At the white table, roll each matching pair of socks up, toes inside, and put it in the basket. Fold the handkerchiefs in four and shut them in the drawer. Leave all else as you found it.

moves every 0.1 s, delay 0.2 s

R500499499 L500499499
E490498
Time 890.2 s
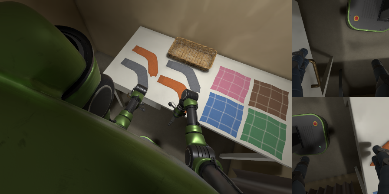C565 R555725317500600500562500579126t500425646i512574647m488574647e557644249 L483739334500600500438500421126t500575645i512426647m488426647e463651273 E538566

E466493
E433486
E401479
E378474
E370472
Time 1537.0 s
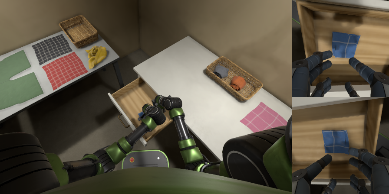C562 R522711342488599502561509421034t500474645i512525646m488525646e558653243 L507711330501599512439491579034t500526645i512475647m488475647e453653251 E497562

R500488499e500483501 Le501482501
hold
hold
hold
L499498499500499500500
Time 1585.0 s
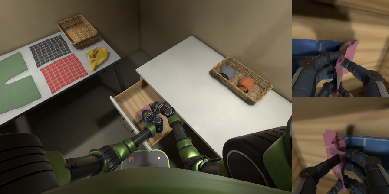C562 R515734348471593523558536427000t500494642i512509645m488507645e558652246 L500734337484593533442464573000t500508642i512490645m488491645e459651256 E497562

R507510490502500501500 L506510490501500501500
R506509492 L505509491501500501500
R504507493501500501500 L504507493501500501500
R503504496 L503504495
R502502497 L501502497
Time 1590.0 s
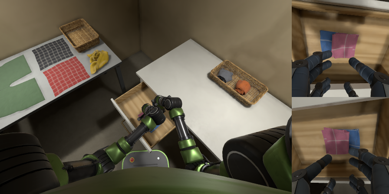C562 R521710341488599502562509422034t500474645i512525646m488525646e559652242 L506710330501599512438491578034t500526645i512475647m488475647e453652251 E497562

R500485500e500479501 L499486499e501479501
R500494499
hold
hold
hold
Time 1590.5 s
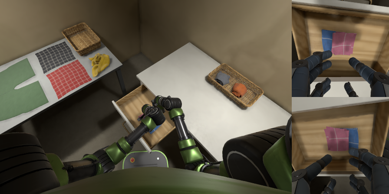C562 R521712341488599502562509422034t500474645i512525646m488525646e558652243 L506713330501599512438491578034t500526645i512475647m488475647e453652251 E497562

hold
R500499499500499499500 L499499499500499500500
R500499499500498499500 L497499499500498500500
R501498500500495498500 L493498499500495498500
R502498500501491497500 L488498499499491497500
R504498500501486495500 L482498498499486495500
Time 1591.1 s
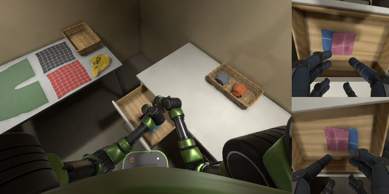C562 R521712341489599502563509423034t500474645i512525646m488525646e558652243 L505712330501599512437491577034t500526645i512475647m488475647e453652251 E497562

R505498500502482493500t500497500i500502500m500503500 L477498498499483494500t500503500i500498500m500497500
R505498500502480492500 L474498498499481492500
R505498499502479492500i500502500 L473498499499480492500t500502500m500498500
R506498497501479492500 L472498501498479492500
R507498495501479492500t500498500i500503500m500502500 L472498503498479493500t500502500i500497500m500498500
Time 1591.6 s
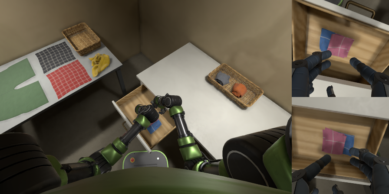C562 R523712342497600503581504441038t500472645i512527646m488527646e558652245 L497712329508599511420499560038t500529645i512473647m488473647e449652248 E497562

R507498494501479492500 L473498505498479493500
R506498493501479492500 L473498506499479493500m500498500
R505498492502479492500 L474498507499479492500
R503498490502479492500 L476499508499479492500
R500498488501479492500 L479499510499479492500
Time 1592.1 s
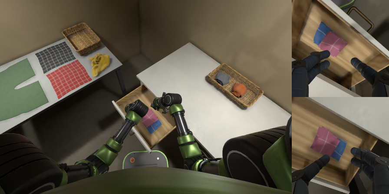C562 R527711340509599506595493470042t500470645i512530647m488529646e557652247 L484711331516598512406511531043t500530645i512470647m488471647e447652246 E497562

R497498486501479492500t500497500i500502500m500503500 L482498511499480493500t500503500i500498500m500497500
R494498485501478492500 L485498512498480493500
R493499485501479492500 L487498512498480493500t500502500m500498500
R492499485501479492500 L488498513498479492500
R491499485502479492500 L489498513499479492500
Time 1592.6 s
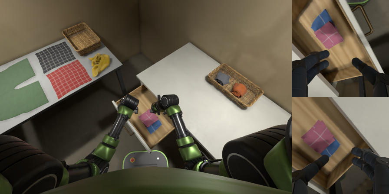C562 R526711335518597513598481503047t500467645i512531647m488531646e558652245 L476711337523596517403524499047t500533645i512469647m488468647e447652247 E497562

R489498484502479492500 L491498513499479492500
R487498484501479492500 L493498513499479493500
R486498485501479492500 L494498512498480493500
R486499485501479492500 L495498512498480492500
R485499485501479492500 L495498512498479492500
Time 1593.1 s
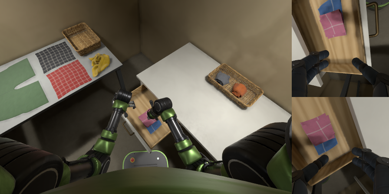C562 R522710328525594523589468534048t500467645i512531647m488532646e560652243 L472710343528593523412535468047t500533645i512469647m488468647e448652252 E497562

R484499486501479493500 L496498512499479492500
R484498486501479493500 L497499511499480493500
R484498487501480493500 L497498511499481493500
R486498488501482494500 L498498509499483494500
R489499491501486495500 L498499507499486495500
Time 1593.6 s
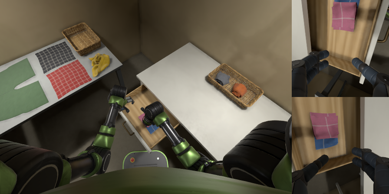C562 R515710322527590533568458559048t500467645i512531647m488532646e562652244 L470709349531590531432543442047t500533645i512469647m488468647e449652257 E497562

R493500494501491497500 L499499504499491496500
R496500496500495498500 L500499502500495498500
L500499500500498499500
hold
hold
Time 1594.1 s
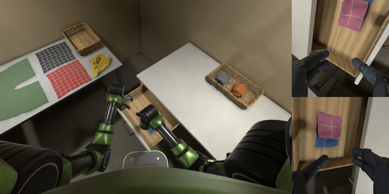C562 R511709319526588539554453570048t500467645i512531647m488532646e562652244 L469709352531588535445547430047t500533645i512468647m488468647e449651259 E497562

hold
B501499497
B503498492
B505496486
B507493480
B509491474
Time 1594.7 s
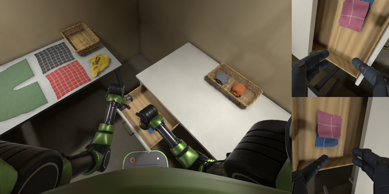C562 R511709320526588539554453570048t500467645i512531647m488532646e562652245 L470709352531588535446547430047t500533645i512469647m488468647e449651260 E497562

B510490469
B512488463
B514486458
B516485453
B517484449
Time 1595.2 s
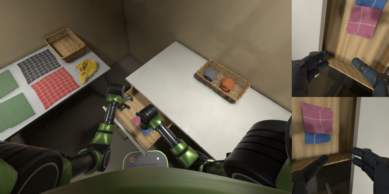C562 R511709320526588539554453570048t500467645i512531647m488532646e562652245 L470709352531588535446547430047t500533645i512469647m488468647e449651259 E497562

B518482444
B520480439
B521478435
B522477432
B523476429
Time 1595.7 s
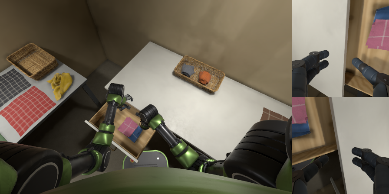C562 R511709320526588539554453570048t500467645i512531647m488532646e563652245 L470709352532588535446547430047t500533645i512468647m488468647e449651259 E497562

B524475425
L501499499 B525474422
B526473420
B526473419
B526472417
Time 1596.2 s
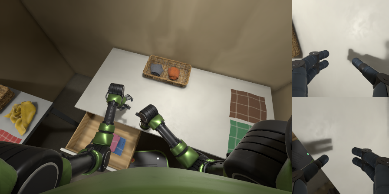C562 R511709319526588539554453570048t500467645i512531647m488532646e563652245 L470709352531588535446547430047t500533645i512468647m488468647e449651259 E497562

B527472416
R501499498 B527471415
B527471415
B527471415
B527472416
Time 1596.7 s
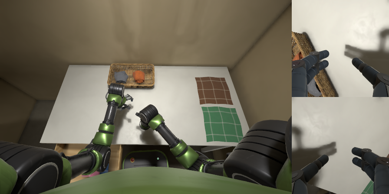C562 R511709319526588539554453570048t500467645i512531647m488532646e563652244 L470709351531588535446547430047t500533645i512468647m488468647e449651259 E497562

B527472417
B526473418
B526473419
B525474422
B524475424
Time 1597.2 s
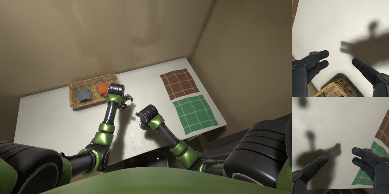C562 R511709319526588539554453570048t500467645i512531647m488532646e562652244 L470709351531588535445547430047t500533645i512468647m488468647e449651259 E497562

B523476427
B523477430
B522478434
B520479438
B519481442
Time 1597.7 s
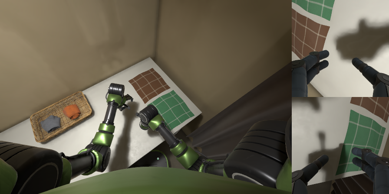C562 R511709319526588539554453570048t500467645i512531647m488532646e562652244 L470709351531588535445547430047t500533645i512468647m488468647e449651259 E497562

B518483447
B516484451
B514485456
B513487461
B511490467
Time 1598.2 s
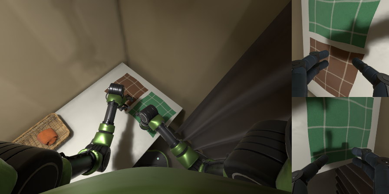C562 R511709319526588539554453570048t500467645i512531647m488532646e562652244 L469709351531588535445547430047t500533645i512468647m488468647e448651259 E497562

B509491472
B508493478
B506495484
B504497490
B501498495
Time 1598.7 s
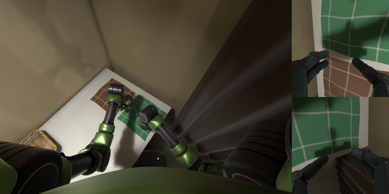C562 R511709319526588539554453570048t500467645i512531647m488532646e562652244 L469709351531588535445547430047t500533645i512468647m488468647e448651259 E497562

hold
hold
hold
hold
hold
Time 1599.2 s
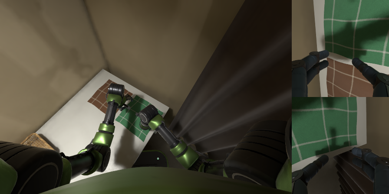C562 R511709319526588539554453570048t500467645i512531647m488532646e562652245 L469709352531588535445547430047t500533645i512468647m488468647e449651259 E497562

hold
R500501499499500501500 L500501499499500501500
R500505499497500502500 L500505499497500503500
R500509501494500504500 L500509501495500505500
R501515502491500506500 L500515503492499507500
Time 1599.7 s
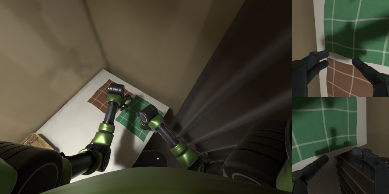C562 R511709319526589538554454570048t500467645i512531647m488532646e562652245 L469709352531589534445546430047t500533645i512468647m488468647e449651259 E497562

R501519504489500508500 L500519504490499509500
R501522504487500509500 L500522504488499511500
R501523504486500509500 L500523504488499512500
R501523504486500509500 L500523503488499511500
R501522503487500509500 L499522502489500510500
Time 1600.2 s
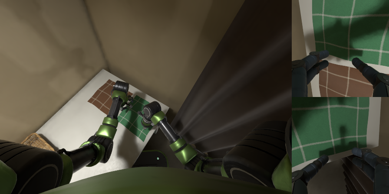C562 R511717320517595525558469575048t500467645i512532647m488532646e559652248 L469717353520595523442531425047t500533645i512468647m488468647e451649269 E497562

R501520502489500508500 L499520502490500509500
R501517501492500506500 L500517501492500507500
R500515501495500504500 L500514501495499505500
R500512500497500502500 L500511499497500503500
R500511499498500501500 L500510499
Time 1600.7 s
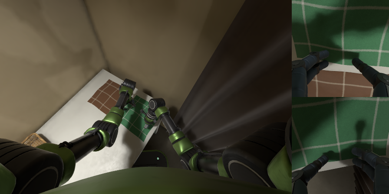C562 R511727321505600507560492579048t500467645i512532647m488532646e555652255 L468727354505600506439508421047t500533645i512468647m488468647e456643284 E497562

R500510498498500501500 L500509499499500501500
R500508499 L500508499499500501500
R500506500 L500506500
L500504499
R501504500500501500500t500500501 L500504499
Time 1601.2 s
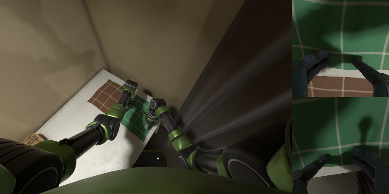C562 R511732321502600502561497579048t500467645i512532647m488532646e554652258 L468732354502600503439504421047t500533645i512468647m488468647e458640290 E497562

hold
Lt500501501
hold
Rt500500501
hold
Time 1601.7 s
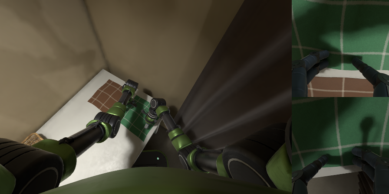C562 R511732322501600501561498579048t500467645i512532647m488532646e553652259 L468732355501600502439502421047t500533645i512468647m488468647e459639292 E497562

Lt500498501i500502500m500502500
Rt500506499i500495499m500496499 Lt500495500i500505499m500504500
Rt500512498i500491499m500491499 Lt500489498i500510498m500509498
Rt500517496i500487498m500487498 Lt500483496i500514497m500513497
Rt500515497i500488498m500488498 Lt500486497i500510498
Rt500512497i500489498m500489498 Lt500502502i500498501m500499501
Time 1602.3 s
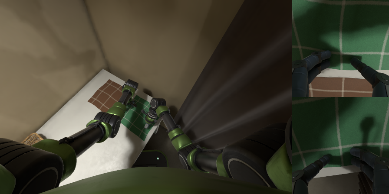C562 R511732322501600501561498579036t500473644i512526646m488527646e553652259 L468732355501600502439502421036t500527644i512475646m488474646e459639292 E497562

R500501498501500499500t500507499i500492499 L500501499501500499500t500507503i500496502
Rt500502500i500496500m500496500 Lt500503502i500499501m500499501
Rt500499502i500499501m500499501 L499502497t500497500i500505500m500505500
Rt500497503m500501502 L499502497501500499500t500491498i500510498m500510498
R500501499501500500500t500498502m500500501 Lt500489496i500511497m500511497
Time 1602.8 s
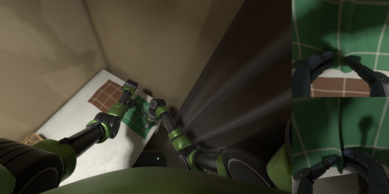C562 R511733322502600502561497579010t500487641i512514644m488515644e553652258 L468732355502600503439503421025t500520643i512479646m488477646e458639291 E497562

R500501499t500499501i500499501m500499501 Lt500489497i500510497m500510497
R500501499501500499500t500500501i500498500m500498500 L500501499t500492498i500508498m500507498
Rt500504499i500495499m500495499 L500500499501500499500t500495499m500505499
R500502499501500499500t500507498i500493498m500493498 Lt500496500i500505500m500504500
Rt500508497i500492498m500492498 L499500499501500499500m500504500
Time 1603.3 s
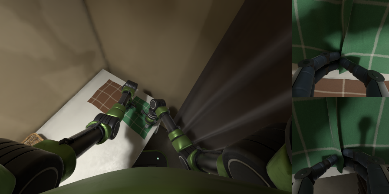C562 R511733322503600503561496579009t500487642i512513645m488514645e554652258 L468733354503600503439504421000t500507640i512491643m488490643e458640290 E497562

R500501499501500499500t500507497i500493498m500493498 Lt500496499i500505499m500504500
Rt500506498i500494499 Lt500494498i500506498m500505499
Ri500495499m500496499 L500500499501500500500t500495498
R500500499501499500500m500496499 Lt500496499i500504499m500503499
Lt500497500m500502500
